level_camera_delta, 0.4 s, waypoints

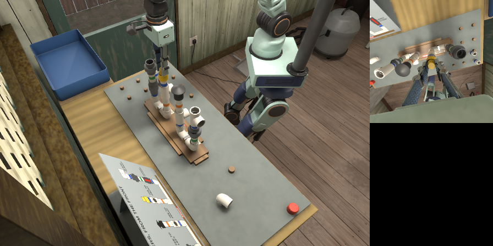R -89 608 721, 0 100 0, -56 0 83, 22. Base. Camera 926, -1 79 61, 100 1 0

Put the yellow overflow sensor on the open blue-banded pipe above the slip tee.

R501520500500500499478 B500500500
